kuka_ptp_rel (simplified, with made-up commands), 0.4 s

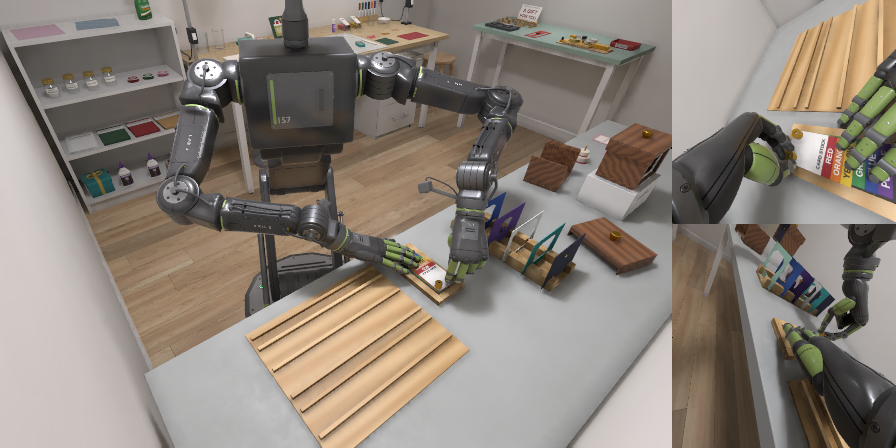R joints 59 17 -85 92 69 -36 -12, 406 137 -21, 4 23 -97, 13 96 24, 30, tips 56 104 75, 27 144 97, 4 153 102, -18 144 98, -40 120 88. L joints 68 67 -80 107 62 -48 27, 500 288 37, -1 0 -100, -94 33 0, 6, tips 17 -33 124, 24 -57 126, 6 -52 124, -10 -43 56, -22 -42 51. Torso joints 376. Base. Camera 1058 -84 683, -76 14 -63, 18 98 1

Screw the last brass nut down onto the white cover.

R: PTP_REL {A1 0.00, A2 0.01, A3 -0.01, A4 0.09, A5 -0.13, A6 -0.02, A7 0.12}
R: GRIP(15.0)
L: PTP_REL {A1 -0.17, A2 -0.01, A3 0.59, A4 1.40, A5 -3.04, A6 -2.41, A7 6.18}
L: GRIP(21.0)
L: SET_thumb({thumb_x 0.5, thumb_y 23.4, thumb_z 6.4})
L: SET_index({index_x 2.8, index_y -19.9, index_z 4.4})
L: SET_middle({middle_x -0.1, middle_y -15.3, middle_z 2.3})
L: SET_ring({ring_x -0.1, ring_y 0.6, ring_z 2.0})
SET_base({forward 0.1, left -0.1, turn_left -0.05})
